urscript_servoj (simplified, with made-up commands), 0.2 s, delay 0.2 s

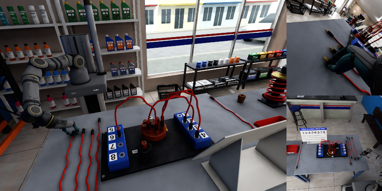R joints 41 77 50 66 -14 66 -97, 518 -9 13, -11 4 -99, -1 100 4, 10, tips 13 27 104, 18 49 105, 4 50 105. Torso joints 571. Base. Camera 1152 251 531, -85 19 -48, 24 97 -5
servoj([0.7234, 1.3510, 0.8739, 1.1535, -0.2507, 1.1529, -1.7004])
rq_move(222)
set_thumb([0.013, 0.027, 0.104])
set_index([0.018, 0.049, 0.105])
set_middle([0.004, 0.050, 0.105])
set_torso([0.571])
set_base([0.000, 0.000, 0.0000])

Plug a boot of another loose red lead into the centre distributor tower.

servoj([0.7506, 1.3395, 0.9008, 1.1696, -0.2234, 1.1665, -1.7069])
rq_move(255)
set_thumb([0.016, 0.049, 0.094])
set_index([0.017, 0.034, 0.099])
set_middle([0.004, 0.042, 0.101])
